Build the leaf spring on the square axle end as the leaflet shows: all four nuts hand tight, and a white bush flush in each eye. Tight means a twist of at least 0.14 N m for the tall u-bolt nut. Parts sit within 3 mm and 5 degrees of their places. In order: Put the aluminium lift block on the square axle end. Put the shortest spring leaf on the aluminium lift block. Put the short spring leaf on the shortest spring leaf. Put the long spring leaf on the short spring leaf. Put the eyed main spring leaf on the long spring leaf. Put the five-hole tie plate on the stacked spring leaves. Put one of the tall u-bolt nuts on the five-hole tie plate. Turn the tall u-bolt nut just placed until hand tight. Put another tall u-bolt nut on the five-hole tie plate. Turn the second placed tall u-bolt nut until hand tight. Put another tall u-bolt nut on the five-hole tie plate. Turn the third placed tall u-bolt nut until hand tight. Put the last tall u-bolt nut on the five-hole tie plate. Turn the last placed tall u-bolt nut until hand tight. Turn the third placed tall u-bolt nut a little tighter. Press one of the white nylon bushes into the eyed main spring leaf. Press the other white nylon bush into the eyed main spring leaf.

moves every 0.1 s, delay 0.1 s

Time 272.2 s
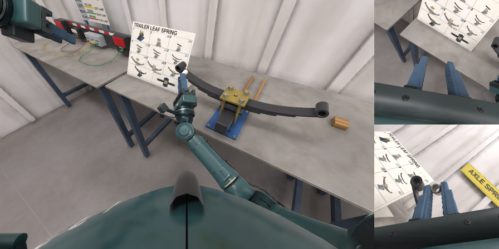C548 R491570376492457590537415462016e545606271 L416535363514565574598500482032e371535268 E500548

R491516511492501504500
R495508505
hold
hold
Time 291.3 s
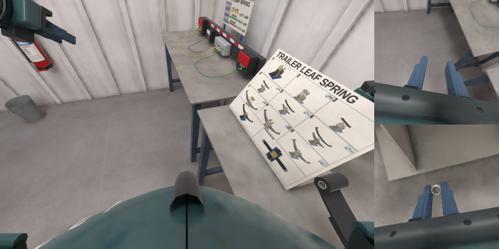C548 R626595336460591495473493596016e628533267 L416535363514565574598500482032e371535268 E500548

R485451530516480486500
R485452529516480486500
R487457526514483488500e494481506
R490464522511486491500
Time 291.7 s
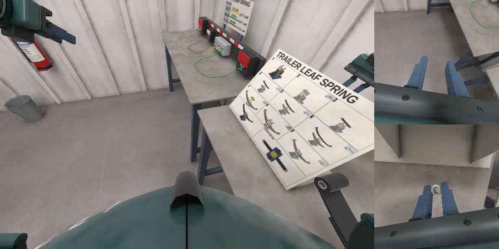C548 R620574348478597508444481580016e627526267 L416535363514565574598500482032e371535268 E500548

R493475515508490493500
R496485509505494496500
R498493505
R499498502501499500500
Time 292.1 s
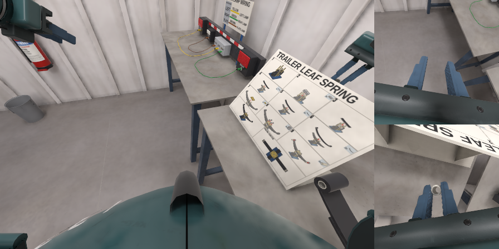C548 R618564354485598516432478570016e625521270 L416535363514565575598500482032e371535268 E500548

hold
hold
hold
B499501497
B499503491
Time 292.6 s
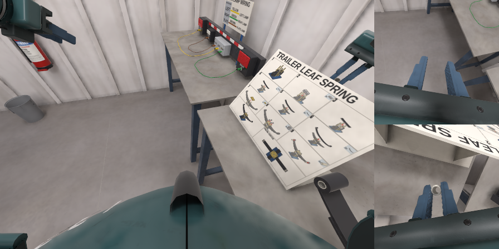C548 R618564354485598516432478569016e625521270 L416535363514565574598500482032e371535268 E500548

B498506485
B498508479
B497511474
B496513468
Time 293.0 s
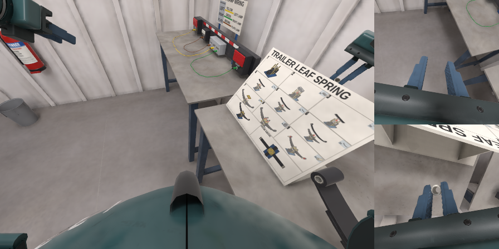C548 R618564354485598516432478569016e625521270 L416535363514565574598500482032e371535268 E500548

B496515462
B496517456
B495519451
B495521446
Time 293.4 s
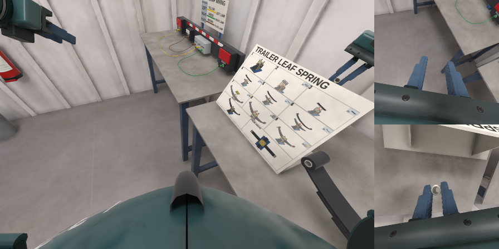C548 R618564354485597516432478569016e625521270 L416535363514565574598500482032e371535268 E500548

B494523442
B494525437
R500500500 B494526433
B494527429
